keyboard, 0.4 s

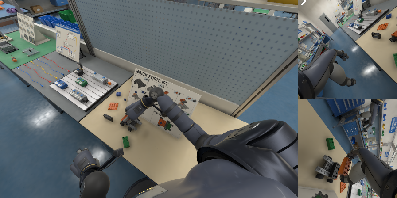R -104 588 357, -42 85 33, -66 -4 -75, 59, tips 15 10 124, 23 84 125, 6 84 126, -10 43 56, -22 41 51. L -248 570 124, -17 98 13, 77 21 -61, 75, tips 15 -2 124, 24 -92 126, 7 -92 125, -10 -40 66, -21 -39 60. Base. Head -28 50. Camera 1507, 0 77 64, 100 0 0

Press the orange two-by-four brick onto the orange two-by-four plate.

R> a39 f27 w38 q5 l3 x15 L> x1
